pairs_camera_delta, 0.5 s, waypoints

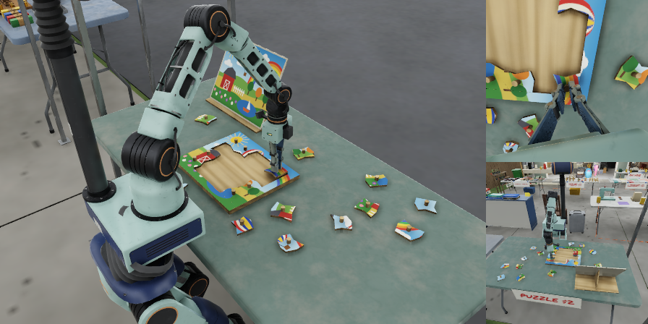R 115 10 1606, 3 80 59, 55 -51 66, 12. Base. Camera 1019, -3 -80 -59

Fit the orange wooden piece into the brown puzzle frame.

position x=-1 y=+4 z=+4 rotation rx=+0.0 ry=+0.4 rz=+0.3 grip=-11
